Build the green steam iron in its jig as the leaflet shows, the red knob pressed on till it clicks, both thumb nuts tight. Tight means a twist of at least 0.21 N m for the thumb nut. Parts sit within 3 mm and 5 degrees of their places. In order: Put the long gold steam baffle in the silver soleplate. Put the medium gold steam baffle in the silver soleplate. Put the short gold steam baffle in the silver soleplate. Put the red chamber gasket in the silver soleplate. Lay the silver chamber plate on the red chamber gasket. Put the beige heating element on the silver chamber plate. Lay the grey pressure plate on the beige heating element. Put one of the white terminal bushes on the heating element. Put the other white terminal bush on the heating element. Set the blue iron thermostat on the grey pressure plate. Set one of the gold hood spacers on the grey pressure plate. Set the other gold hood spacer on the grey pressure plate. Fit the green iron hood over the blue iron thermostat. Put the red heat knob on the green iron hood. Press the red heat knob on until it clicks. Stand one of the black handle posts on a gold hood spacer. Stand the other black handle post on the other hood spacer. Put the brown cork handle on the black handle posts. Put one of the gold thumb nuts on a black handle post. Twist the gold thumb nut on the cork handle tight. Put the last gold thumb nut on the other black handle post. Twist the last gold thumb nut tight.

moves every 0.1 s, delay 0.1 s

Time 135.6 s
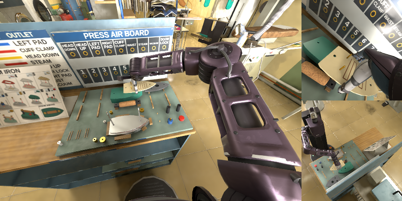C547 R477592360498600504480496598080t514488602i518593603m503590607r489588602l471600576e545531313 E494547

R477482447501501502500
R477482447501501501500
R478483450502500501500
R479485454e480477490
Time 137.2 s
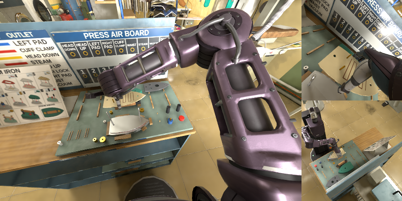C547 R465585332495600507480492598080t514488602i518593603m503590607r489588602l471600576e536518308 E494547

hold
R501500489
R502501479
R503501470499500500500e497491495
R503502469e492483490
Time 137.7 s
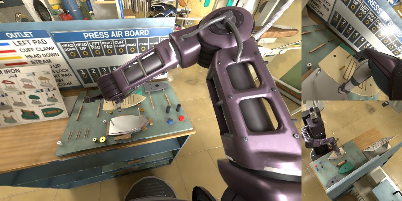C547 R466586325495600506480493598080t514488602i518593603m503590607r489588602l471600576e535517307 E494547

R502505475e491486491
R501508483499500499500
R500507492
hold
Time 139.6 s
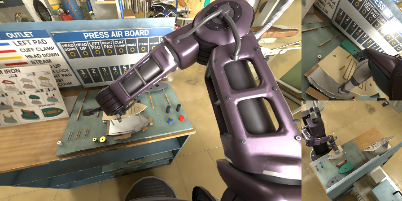C547 R467591319495600504480495598080t514488602i518593603m503590607r489588602l471600576e532516306 E494547

R499502499
hold
hold
hold
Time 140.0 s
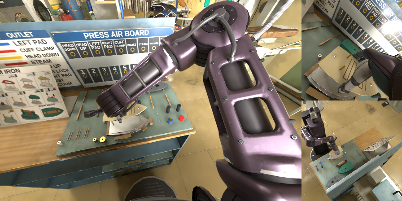C547 R467592319495600504480495598080t514488602i518593603m503590607r489588602l471600576e532516306 E494547

R500511499
R499525499
R499537499
R499542500
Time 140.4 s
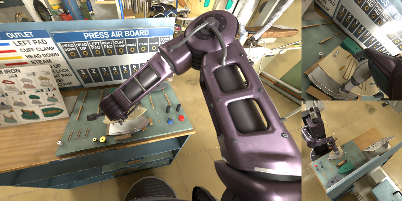C547 R467600319495600504480495598080t514488602i518593603m503590607r489588602l471600576e529522309 E494547

R500542499
R500538499
R500527499
R499517499
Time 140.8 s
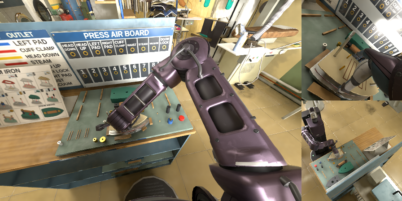C547 R467615318495600504480495598080t514488602i518593603m503590607r489588602l471600576e526533312 E494547

R500508499
Re499499500
hold
hold
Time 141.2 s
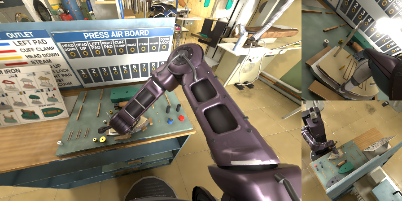C547 R467617319495600504480495598080t514488602i518593603m503591607r489588602l471600576e525534312 E494547

hold
Rt500501500i501503498m500508498r499508497
Rt500501500r498508497
Rt500500501i502503498m500508497r498508497
R499500500t500500501i501503498m500508497r499508497
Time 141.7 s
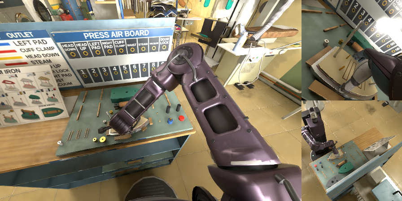C547 R467617318495600504480495598080t514488602i518592603m503598605r488595600l471600576e525534312 E494547

Rt500501500r500508496
Rr500507497
Rm500503499r500505497
Rt500501500
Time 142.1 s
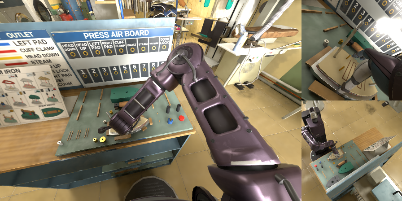C547 R467617319495600504480495598080t514487602i519592603m503605602r487605596l471600576e525534312 E494547

Rm500502499
Rm500502500
Rm500502500
Rm500502500
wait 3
R500500500
hold
hold
R499500500
hold
hold
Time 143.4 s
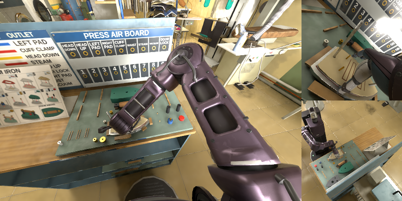C547 R467617319495600504480495598080t514487601i519593603m503609601r487607594l471600576e525534312 E494547

R500490498i500510495l500499501
R500478496
R500461496i500510494
R500450497i500506496m500501499
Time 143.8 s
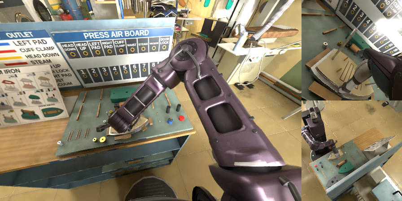C547 R467609318495600504480495598080t514488602i519602598m503609601r487607594l471599577e527528311 E494547

R500443498i501504497
R500443499m500501498
R500452499r500501500e514469485
R499464499e510477487
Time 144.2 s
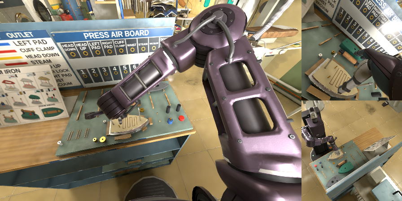C547 R467588318495600504480495598080t514488602i520603597m503610600r487607594l471599577e533514305 E494547

R499480499e506487493
Re503495497
hold
hold
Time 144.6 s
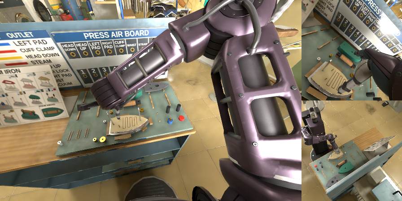C547 R467583318495600504480495598080t514488602i520603597m503611599r487608594l471599577e535511303 E494547

hold
Rt501501501i493486506m500456503r501457506l505467512
Rm502428479r504429484l511439498
Rt501501501m502438463r504438456l510442468
Rl504469464
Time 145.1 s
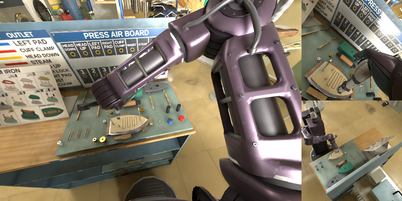C547 R467583318495600504480495598067t514489603i513588604m503549591r489547590l480549583e534511303 E494547

Rt498500500m501495485l501494480
Rt498500500m500498494l501500495
Rm500500495l500501497
hold
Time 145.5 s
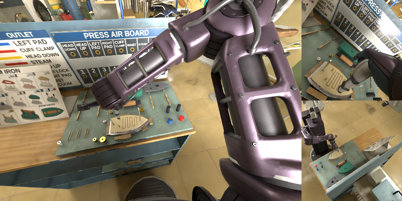C547 R467583318495600504480495598059t513489603i513586605m505536565r491534556l482533552e534511303 E494547

hold
R506505511499501500500t500507501i500496500
R514510523499503500500t500512498i500489493l501499500
R522516537498505500500t500515492i500490491
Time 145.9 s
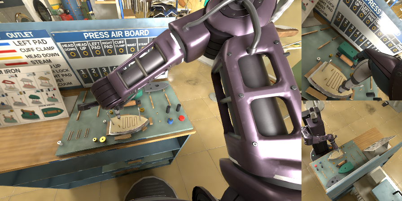C547 R469584320495600504481496598053t513494604i513582606m505537562r491534556l482533550e537513305 E494547

R527520544498506499500t500513487i500492486
R530522548498506499500t500509490i500495492
R530522548498506499500t500507499i501493499m500500499r500500499l500500499
R530522548498506499500t499499499i500498498m501500500r501500500e518520508
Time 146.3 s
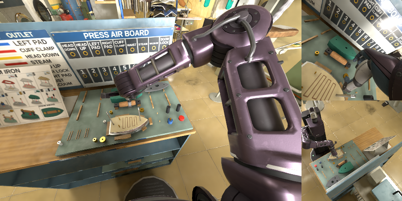C547 R479592337496600501489499599030t513510592i513569593m505537562r491534556l482533550e546521309 E494547

R529522548499506499500t500504499i501496499e514519507
R529521548499506499500t501514495i502487495m500500498r500500498l500500498e511519506
R529521548499506499500t500501499i500498498m499500500r499500500l500500501
R529521548498506499500t500495499i499506500l500500501
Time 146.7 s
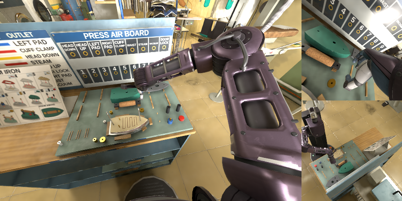C547 R491601356497600498497502600016t513519591i514559591m505537561r492534554l482533549e551529311 E494547

R529521549498506499500m500500501
R529521548499506499500
R529521548499506499500
R528520546499506499500
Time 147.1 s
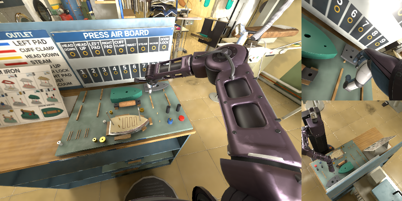C547 R503609376498600495505505600028t513511591i513568592m505537562r491533555l482533550e551539314 E494547

R525519543499505499500
R516517530500504500500
R508515517500502500500
R502508506
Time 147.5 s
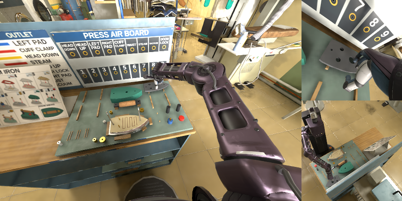C547 R512617390499600493511508599028t513511591i513568592m505537562r491533555l482533550e545551316 E494547

hold
hold
hold
hold
